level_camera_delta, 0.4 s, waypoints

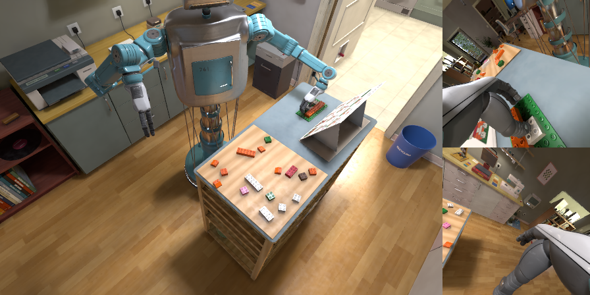R -258 657 619, 0 100 0, 26 0 -96, 96, tips 15 -12 123, 21 106 124, 4 106 125. L 488 1058 1092, 1 100 2, 74 -2 67, 50, tips 14 -15 125, 24 -80 126, 6 -80 126. Base. Camera 1099, -1 80 61, 100 1 0

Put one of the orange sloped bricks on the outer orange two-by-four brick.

R499501500500500500500 L488467450498484501501t500500500i500500500m500500500 B500499500
